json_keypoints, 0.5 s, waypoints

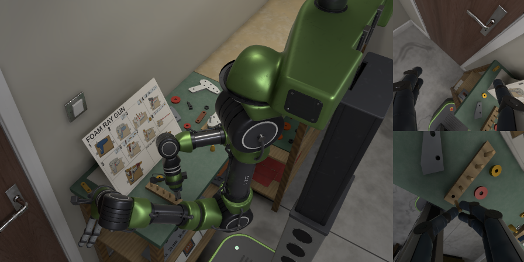R 348 121 80, 4 -21 -98, 69 -70 18, 0, tips 0 -8 145, 12 10 147, -12 6 146. L 421 460 287, 45 21 -87, 61 -78 13, 126, tips 0 75 145, 12 -74 147, -12 -74 147. Base. Camera -132 779 1281, 36 -58 -73, -83 -55 3
{"right": {"points": [343.5, 146.3, 196.7, 340.9, 127.8, 77.8, 354.7, 113.8, 81.3], "thumb": [0.0, -8.1, 145.2], "index": [11.5, 9.8, 146.9], "middle": [-11.5, 6.0, 145.7]}, "left": {"points": [367.2, 435.3, 391.0, 465.7, 402.9, 296.2, 376.7, 517.3, 277.4], "thumb": [0.0, 75.2, 145.4], "index": [11.5, -74.0, 146.6], "middle": [-11.5, -74.1, 146.5]}, "base": [0.0, 0.0, 0.000]}

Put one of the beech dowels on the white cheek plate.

{"right": {"points": [386.8, -16.6, 224.2, 374.9, -30.9, 105.2, 378.9, -50.1, 108.8], "thumb": [0.0, -5.2, 144.0], "index": [11.5, 5.1, 145.1], "middle": [-11.5, 6.7, 145.6]}, "left": {"points": [367.1, 434.7, 391.2, 465.5, 402.4, 296.3, 376.6, 516.8, 277.7], "index": [11.5, -74.1, 146.5]}, "base": [0.1, 0.1, 0.000]}
